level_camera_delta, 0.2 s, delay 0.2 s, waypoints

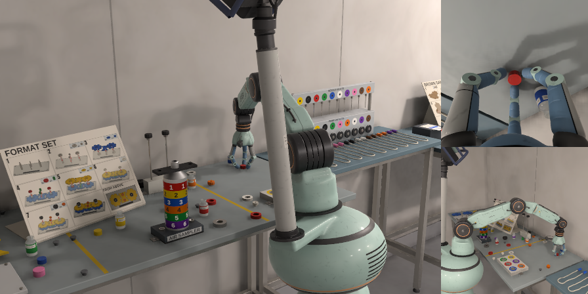R 82 673 2092, -1 100 0, -76 0 65, 32, tips 0 -24 146, 20 12 146, -21 12 146. Base. Camera 1539, -1 27 96, 100 2 0

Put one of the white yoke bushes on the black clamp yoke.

R513464473501501500504t500498500i502501500m498501500 B500500500
